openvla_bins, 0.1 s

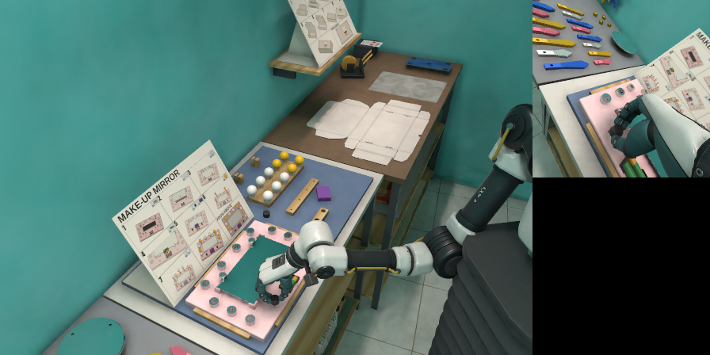R 22 312 1170, 3 80 60, -100 1 4, 17, tips 15 30 124, 23 62 125, 6 61 126, -10 43 56, -22 41 51. Base. Camera 1024, -3 -80 -60

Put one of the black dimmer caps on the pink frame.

128 128 128 128 128 128 4 128 128 128 128 128 128 128 128 128 128 128 128 128 128 128 128 128 128
